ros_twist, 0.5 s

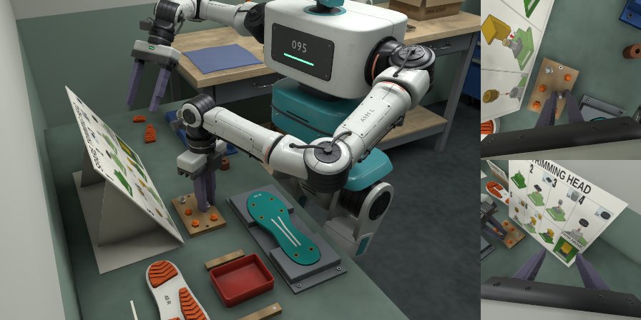R 437 -302 193, 54 19 -82, 34 -94 0, 76. L 435 -9 28, 0 0 -100, -95 -30 0, 22. Base. Camera 873 688 702, -51 -65 -55, -78 62 -1

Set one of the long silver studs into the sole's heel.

right_twist: {linear: {x: 0.000, y: 0.000, z: 0.000}, angular: {x: 0.00, y: 0.00, z: 0.00}}
right_gripper: {position: 0.076}
left_twist: {linear: {x: 0.000, y: 0.000, z: 0.029}, angular: {x: 0.00, y: 0.00, z: 0.10}}
left_gripper: {position: 0.000}
cmd_vel: {linear: {x: 0.000, y: 0.000}, angular: {z: 0.000}}
